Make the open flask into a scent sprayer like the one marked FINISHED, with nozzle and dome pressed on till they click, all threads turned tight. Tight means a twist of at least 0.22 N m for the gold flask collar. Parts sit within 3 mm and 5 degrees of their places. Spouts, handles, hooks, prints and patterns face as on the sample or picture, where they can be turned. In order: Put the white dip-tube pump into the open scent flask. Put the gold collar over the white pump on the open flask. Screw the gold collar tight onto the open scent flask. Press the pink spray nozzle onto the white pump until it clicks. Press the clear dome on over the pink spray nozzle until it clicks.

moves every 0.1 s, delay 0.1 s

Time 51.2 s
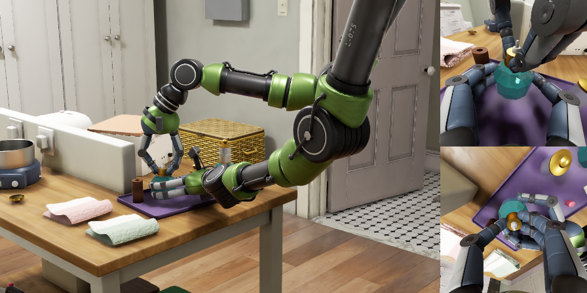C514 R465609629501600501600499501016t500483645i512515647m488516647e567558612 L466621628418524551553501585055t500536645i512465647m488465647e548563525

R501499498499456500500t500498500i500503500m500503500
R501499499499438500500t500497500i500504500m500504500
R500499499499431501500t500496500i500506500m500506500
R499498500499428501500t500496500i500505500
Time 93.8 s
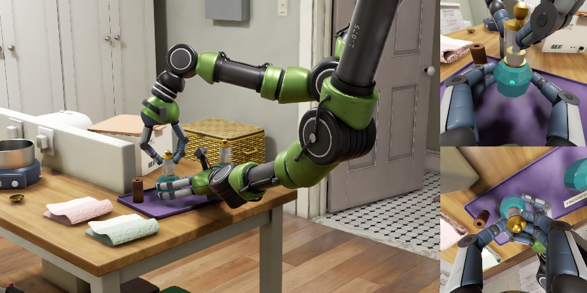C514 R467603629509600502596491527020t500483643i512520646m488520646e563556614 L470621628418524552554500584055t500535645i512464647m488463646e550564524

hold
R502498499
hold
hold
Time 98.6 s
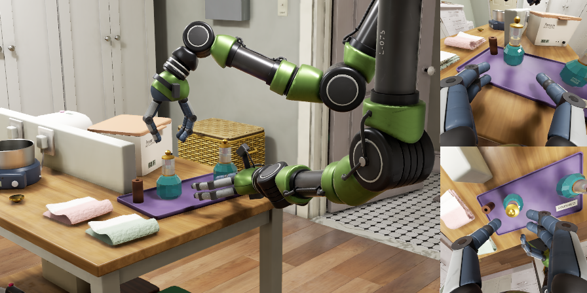C514 R471588628492599506591505540042t500470645i512529646m488529646e569559613 L494616613418524552554500584077t500548645i512453647m488454646e567568499

R526488495503500520500
R526490495503500518500
R524492495503500513500
R521494496502500508500
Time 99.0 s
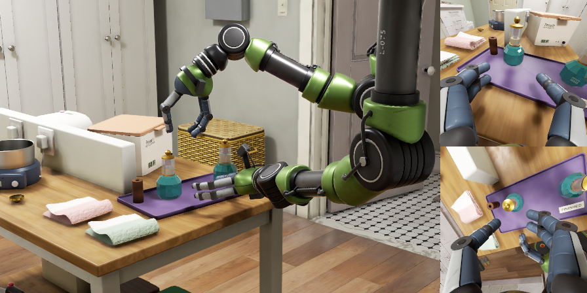C514 R478584627470595509588524541042t500469645i512529646m488529646e587565610 L494616613418524552554500584077t500548645i512453647m488454646e567568499

R514496497501500504500
R508498499
hold
hold
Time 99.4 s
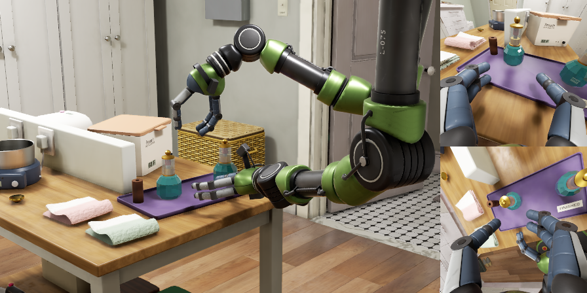C514 R483583626465593511587528541042t500469645i512529646m488529646e595567608 L494616613418524552553500584077t500548645i512453647m488454646e567568500

hold
hold
hold
hold
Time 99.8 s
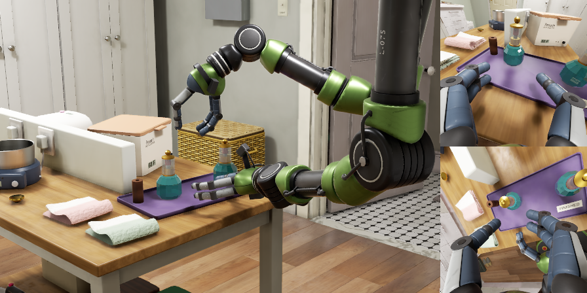C514 R483583626465593511587528541042t500469645i512529646m488529646e595567608 L494616613418524552553500584077t500548645i512453647m488454646e567568500

hold
hold
hold
hold
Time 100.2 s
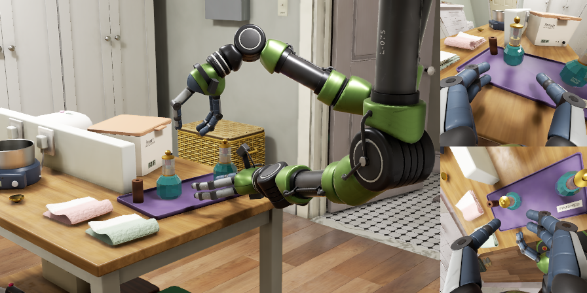C514 R483583626466593511587528541042t500469645i512529646m488529646e595567608 L494616613418524552553500584077t500548645i512453647m488454646e567568500

done
